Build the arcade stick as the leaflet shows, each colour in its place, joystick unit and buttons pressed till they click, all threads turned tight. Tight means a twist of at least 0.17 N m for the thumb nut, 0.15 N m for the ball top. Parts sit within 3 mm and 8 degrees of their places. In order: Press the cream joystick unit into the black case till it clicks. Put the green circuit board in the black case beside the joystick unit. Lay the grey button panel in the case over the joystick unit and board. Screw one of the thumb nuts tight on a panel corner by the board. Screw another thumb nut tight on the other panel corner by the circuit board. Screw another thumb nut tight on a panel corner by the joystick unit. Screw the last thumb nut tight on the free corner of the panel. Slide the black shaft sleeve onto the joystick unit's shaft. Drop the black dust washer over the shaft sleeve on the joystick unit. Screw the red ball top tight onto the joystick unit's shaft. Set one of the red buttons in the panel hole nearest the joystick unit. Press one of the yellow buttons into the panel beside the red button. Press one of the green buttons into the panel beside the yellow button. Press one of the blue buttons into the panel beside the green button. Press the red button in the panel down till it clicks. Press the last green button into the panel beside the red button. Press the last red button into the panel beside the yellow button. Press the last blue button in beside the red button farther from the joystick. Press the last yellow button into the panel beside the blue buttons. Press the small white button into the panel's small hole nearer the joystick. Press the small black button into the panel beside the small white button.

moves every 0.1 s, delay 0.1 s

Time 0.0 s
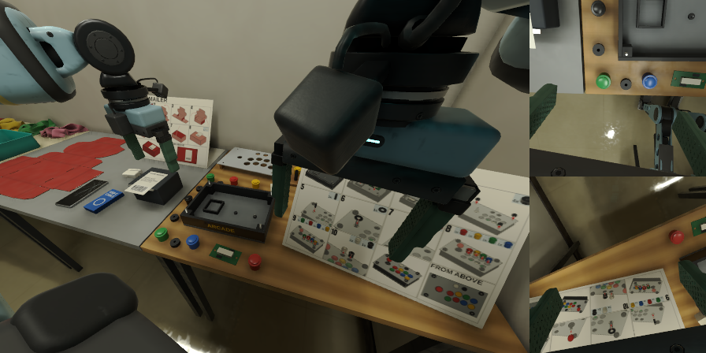C536 R521542280500600500411500546110e587507248 L437557337500600500589500455110e378512289

hold
R500498500 L500498500
R500493500e499503505 L500493500e500491498
R500487499e498502507 L500487500e501482496
R500482499e498496505 L500482500e501476495
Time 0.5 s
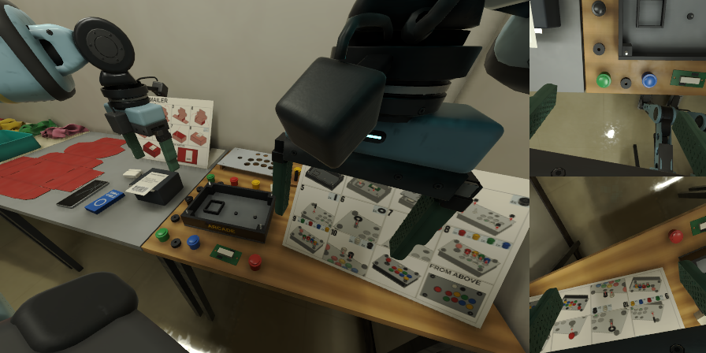C536 R521541280501600500411500546110e587509249 L437556338500600500589500455110e378513289

R500478500501500500500e496491504 L500477499e502474495
R499476500e496488502 L500475499501500500500e502474495
R500478500e496487501 L500478500e501476496
R500479500e497485500 L500480500e501477497
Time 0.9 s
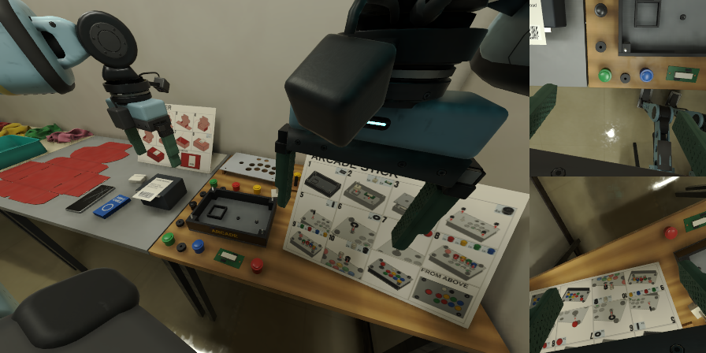C536 R522540282501600501411500546110e586514253 L438554339500600501589501455110e380510289

R500480500e497484500 L500480500e501477497
R500481499e497484499 L500481500e501477497
R499480499e497484499 L500480500e501476497
R499479500e497482499 L500479500e501475496
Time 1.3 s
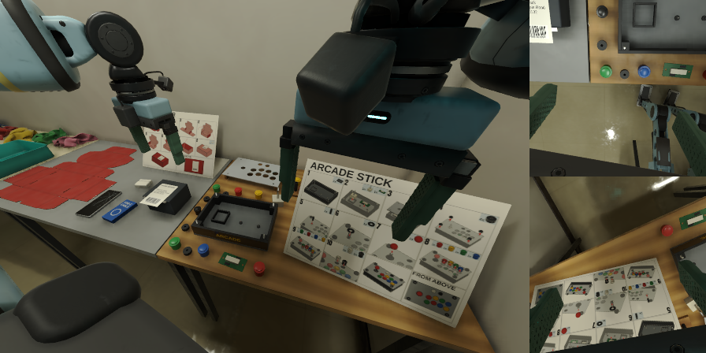C536 R523540284501600501411500546110e587516255 L440555342500600501589500455110e382508290

R500481500500500499500e497482498 L500479500500500499500e501475496
R500481500e498482497 L500480500e501476496
R500480500501500500500e498482496 L500480500501500500500e501475496
R500480500e498482495 L500481499e501474496
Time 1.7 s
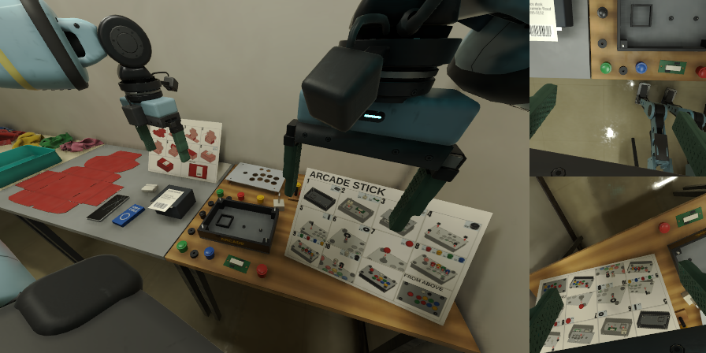C536 R524541288501600501411501546110e587518258 L441555345501600501589500455110e385507292

R500479499e497481495 L500479499e502473496
R500480500e497481494 L500480500e503473496
R500482501e496482494 L500482500e504473497
R501484501499500500500e496484493 L500484501499500500500e504474497
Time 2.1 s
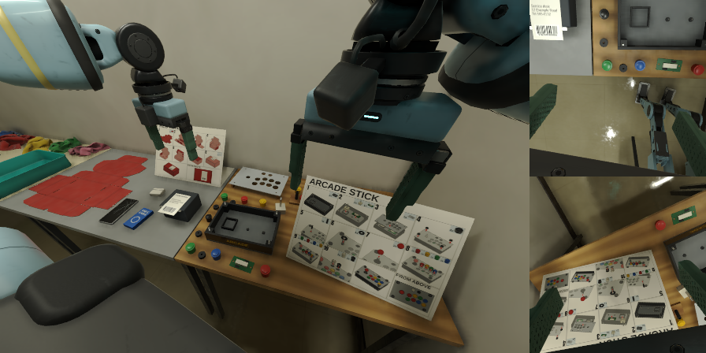C536 R527542293501600502411500546110e588519260 L444557350501600502589500455110e388505295

R501489501e497486492 L501488502e505475498
R501496502499500501500e498494495 L501497501499500501500e505483500
R501501502499500501500e499501499 L501502501
hold
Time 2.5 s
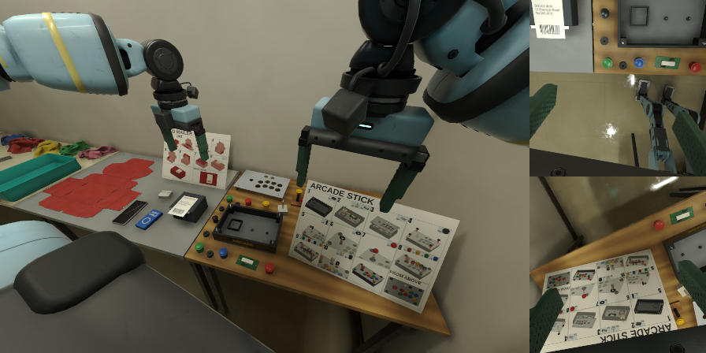C536 R531548301500600500411500546110e590524264 L448563358500600500589500455110e394505302

hold
R499497499
hold
L500499500 B500500501
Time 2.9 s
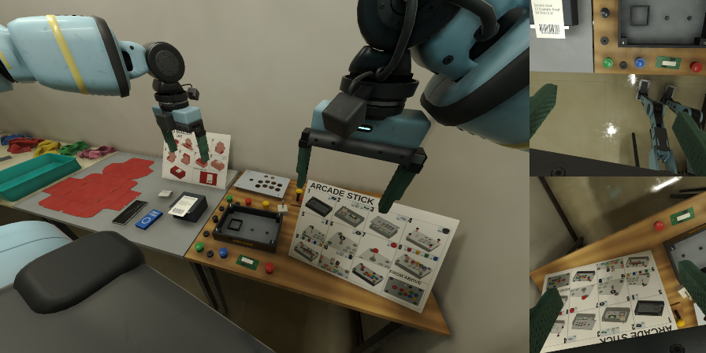C536 R531548300500600500411500546110e590525264 L448563358500600500589500455110e394505302

B502499505
B504497513
B506496522
B509494529
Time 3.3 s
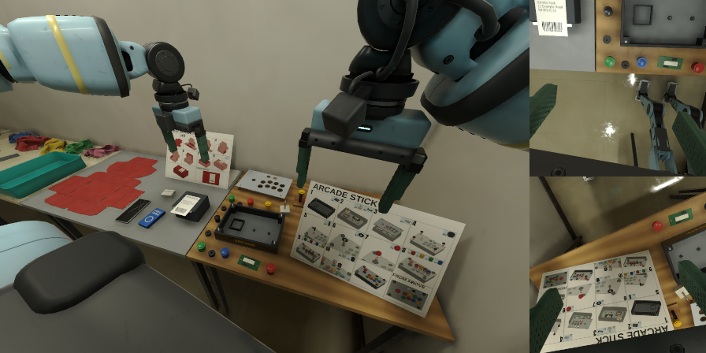C536 R531548300500600500411500546110e591525263 L448563358500600500589500455110e395505303

B511493537
B513492544
B515491551
B518489557
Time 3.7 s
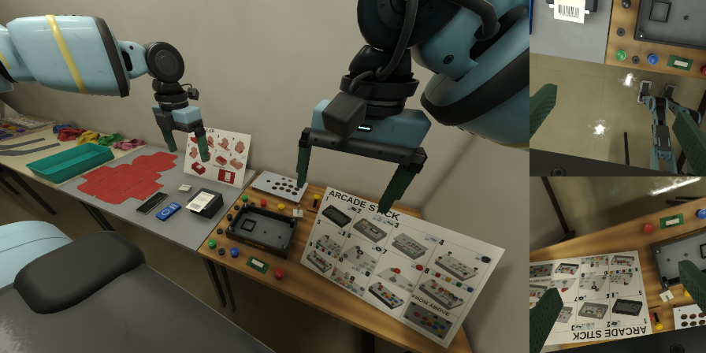C536 R531548300500600500411500546110e590525262 L448563358500600500589500455110e395505304

B519488562
B521488567
B522487572
B523487575
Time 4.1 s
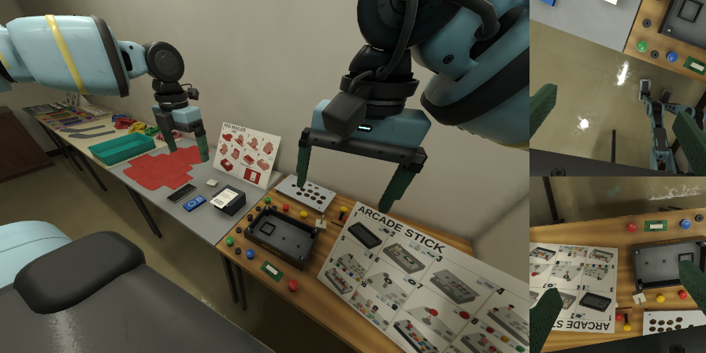C536 R531548300500600500411500546110e590525265 L448563358500600500589500455110e394505302

B524486578
B524486580
B525486581
B525486581
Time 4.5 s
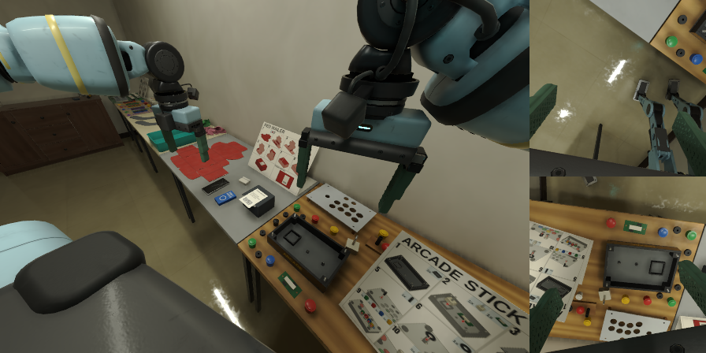C536 R531548300500600500411500546110e590525261 L448563358500600500589500455110e395505304

B525486581
B524486579
B524486577
B523487574
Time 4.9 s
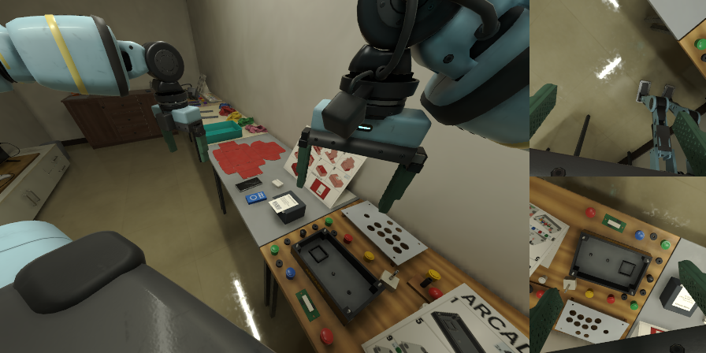C536 R531548300500600500411500546110e590525261 L448563358500600500589500455110e395505304

B521487570
B520488566
B518489561
B517490555
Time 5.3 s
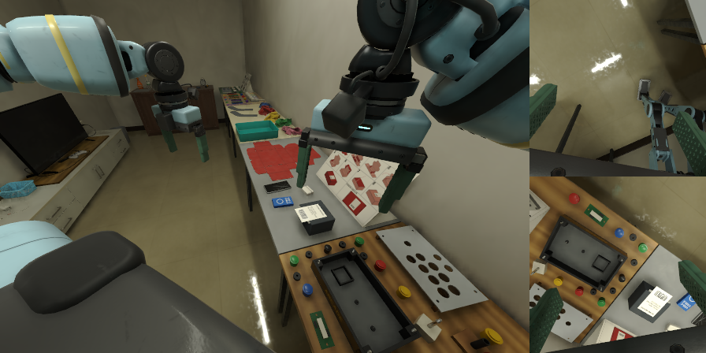C536 R531548300500600500411500546110e590525262 L448563358500600500589500455110e395505304

B515491548
B512492541
B510494534
B508495526
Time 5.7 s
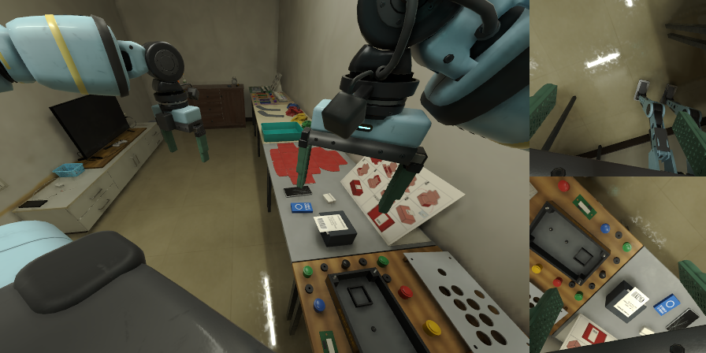C536 R531548300500600500411500546110e590525263 L448563358500600500589500455110e394505303

B505496519
B503498511
hold
hold
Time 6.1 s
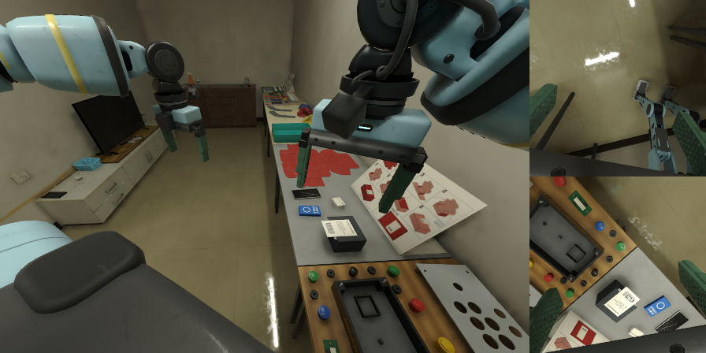C536 R531548300500600500411500546110e590525264 L448563358500600500589500455110e394505302

R507508496501502503500e516499491
R516518491501504506493e532497480
R527527486501507507500e543500471
R533534483501509508492e548514468
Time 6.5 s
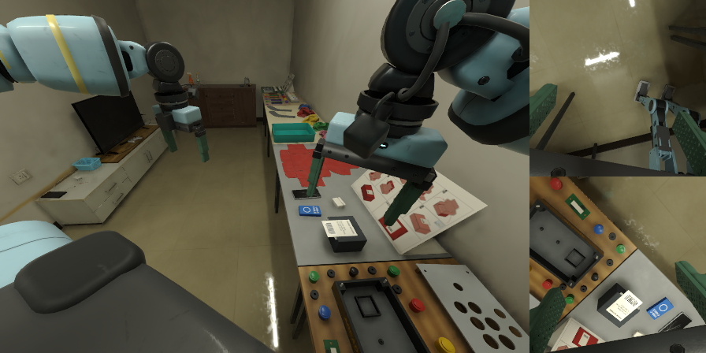C536 R536553298495600502413495550103e597524260 L448563358500600500589500455110e394505302

R538540480499509506500e546527469
R540542479497510503495e541529468
R541542478497510501500
R542542478497510500494
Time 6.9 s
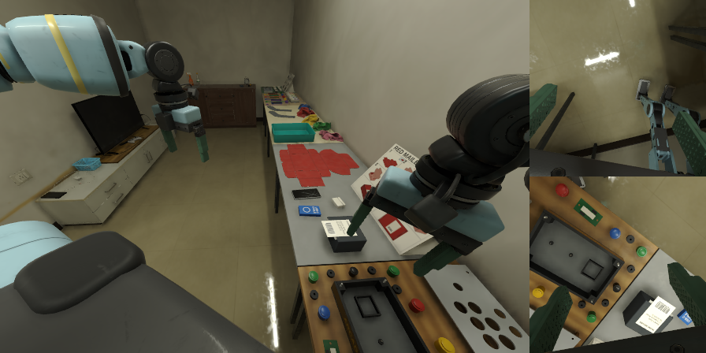C536 R552571288488599501422490562091e617533246 L448563357500600500589500455110e394505302

R542543478496510500500
R542543478496510500495
R542543478496510501500
R542543478497510501494e518519453
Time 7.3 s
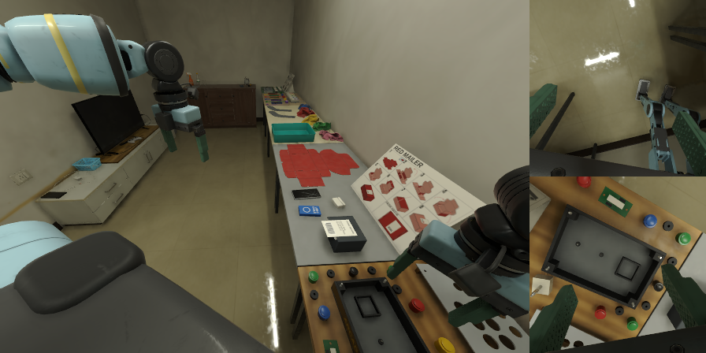C536 R571590278487599498433493574080e630545228 L448562357500600500589500455110e394505302

R541543478497509501500e514516453
R541542478497510501495e510516455
R541543479496510502500e506514458
R542543479496510502494
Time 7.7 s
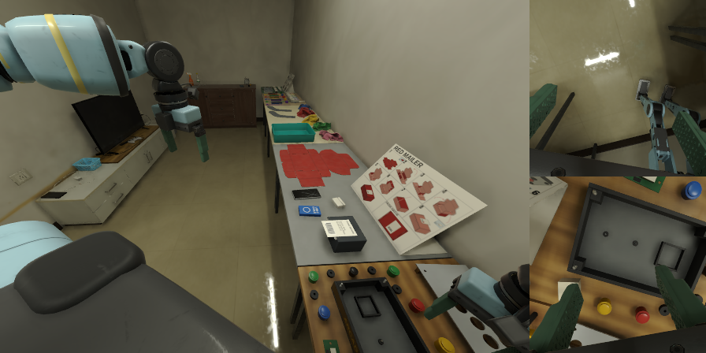C536 R589609268484599495445495583069e637554208 L448563358500600500589500455110e394505302

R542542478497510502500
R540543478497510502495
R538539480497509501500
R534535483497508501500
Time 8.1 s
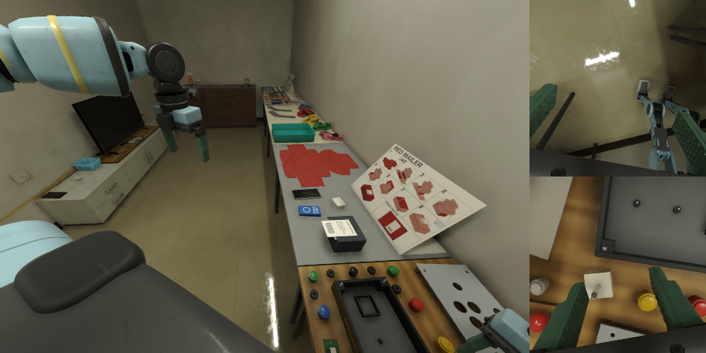C536 R607629259480598493458498591058e637559192 L448563358500600500589500455110e394505302

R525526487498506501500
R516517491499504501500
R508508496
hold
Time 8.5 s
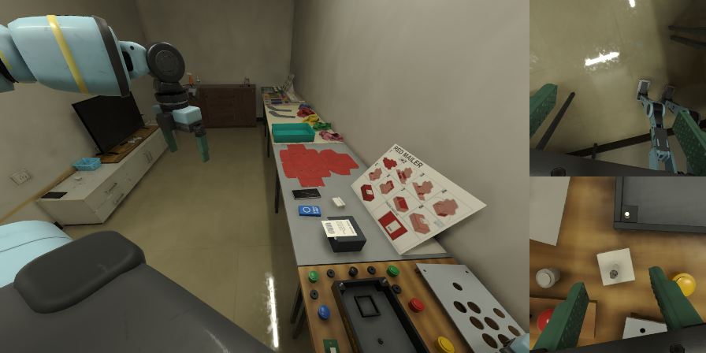C536 R617639253477597492466500594058e637561186 L448563358500600500589500455110e394505302

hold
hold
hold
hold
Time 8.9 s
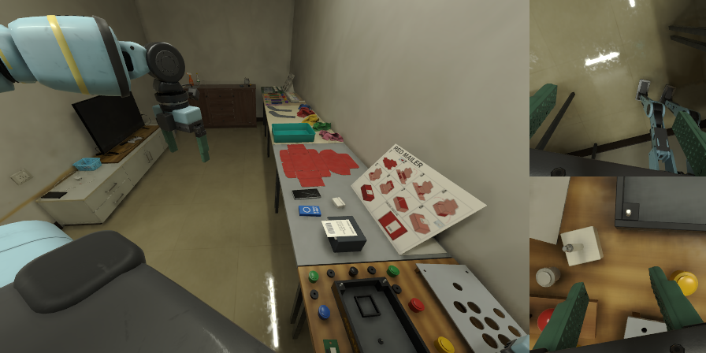C536 R617639253477597492466500594058e637561186 L448563358500600500589500455110e394505302

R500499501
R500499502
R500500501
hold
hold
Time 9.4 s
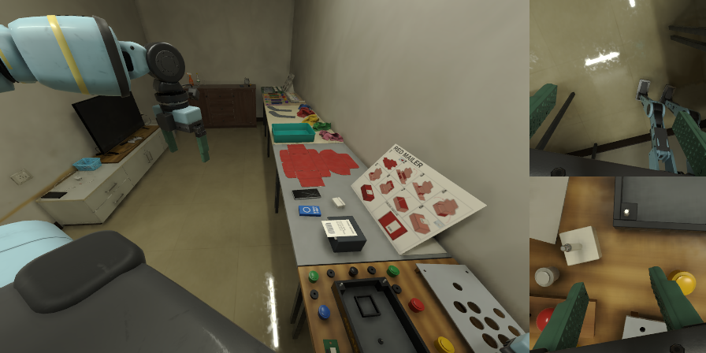C536 R617639254477597492466500594058e637561186 L448563358500600500589500455110e394505302

R496499491
R492499482
R489498475
R488498472
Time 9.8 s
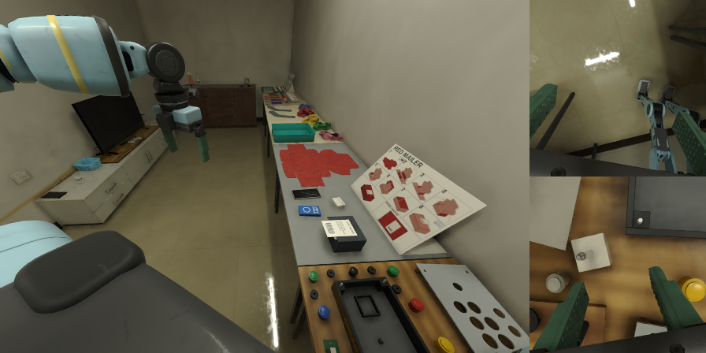C536 R615638249477597492466500594058e637560183 L448563358500600500589500455110e394505302

R490498475
R493499482
R497500492
R499500498
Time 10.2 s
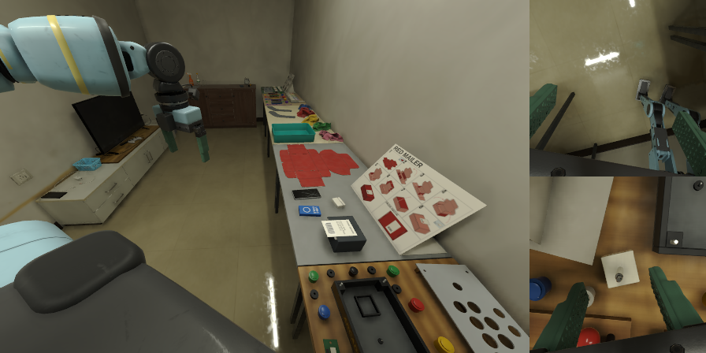C536 R611638239477597492466500594058e635558173 L448563358500600500589500455110e394505302

hold
hold
R500512501
R501524501
R501535501
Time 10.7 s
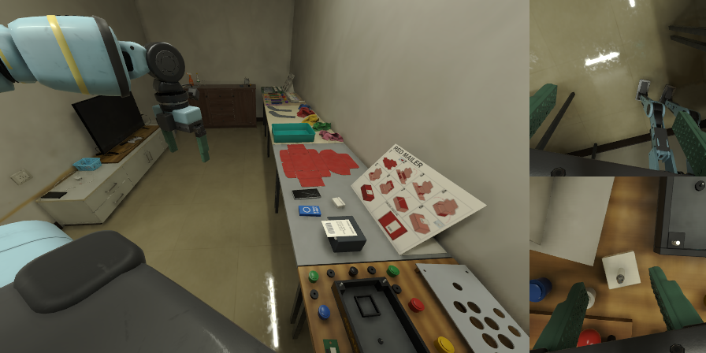C536 R611640239477597492466500594058e635558174 L448563358500600500589500455110e394505302

R501539501e502511516
R500534501
R500523501500500499500
R500512500
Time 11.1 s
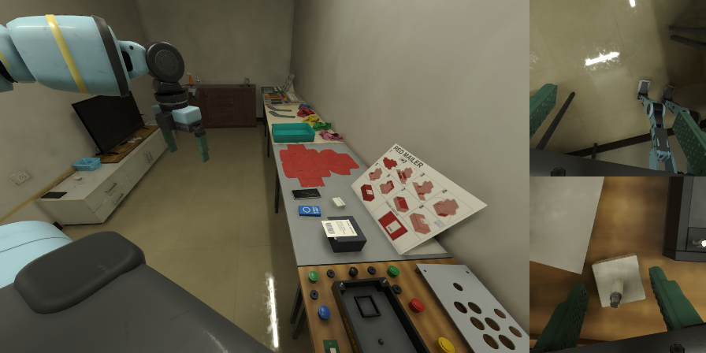C536 R611655239477597492466500594058e636563179 L448563358500600500589501455110e394505302

hold
hold
R500499500500500500460
R500500500500500500460
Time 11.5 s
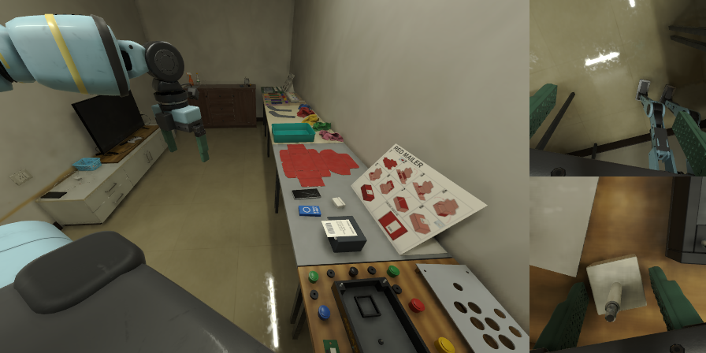C536 R611658239478597491466501594058e636564180 L448563358500600500589500455110e394505302

R500500500500500500460
R500500500500500500460
R500500500500500500490
R500500500500500500490
R500500500500500500490
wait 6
R500500499
hold
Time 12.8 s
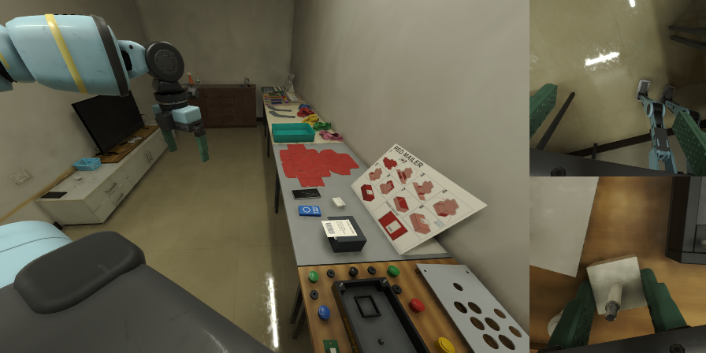C536 R611658239478597491466501594043e636564180 L448563358500600500589500455110e394505302

hold
hold
R503490501
R507478502
R514467505
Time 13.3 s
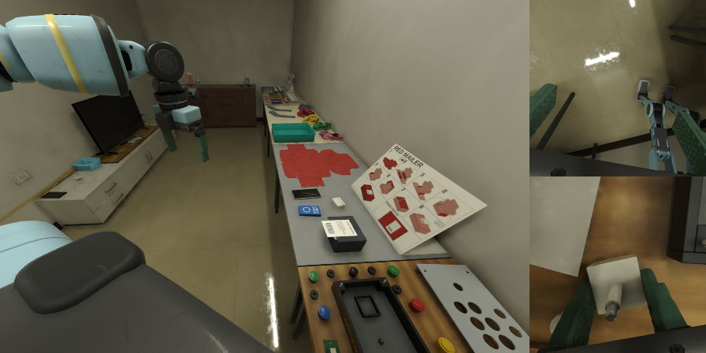C536 R611656239478597491466501594043e636563180 L448563358500600500589500455110e394505302

R520460508
R522454512
R519455516500502500500
R504467524499515498500
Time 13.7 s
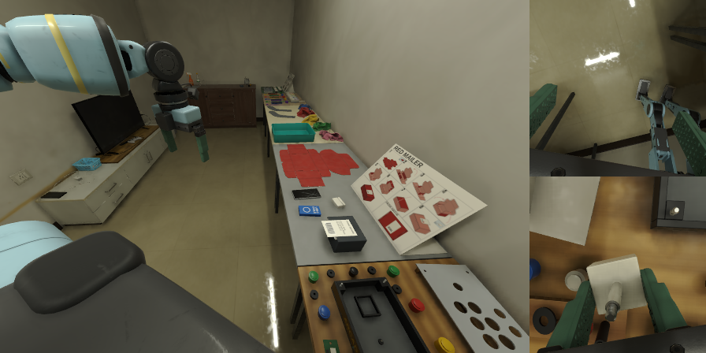C536 R619639243478597492466500594043e636558176 L448563358500600500589500455110e394505302

R486481532499529495500
R474492537499535494500
R470498538500537495500e503504530
R468503538500538497500e502505533
